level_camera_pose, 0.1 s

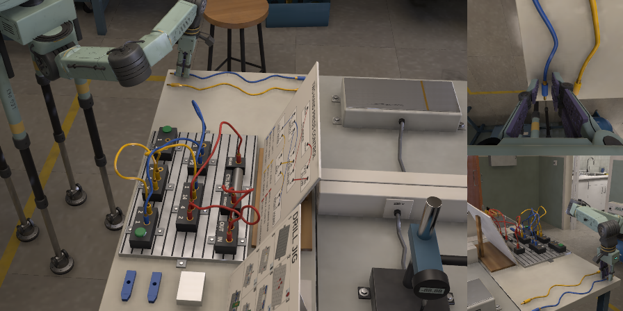R -187 1175 1692, -19 98 -3, -9 -5 -99, 24. Base. Camera 1199, -1 68 73, 100 2 0
R453794673481598497491495401024 B500500500

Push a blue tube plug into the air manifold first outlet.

R453795673481598497491495401024
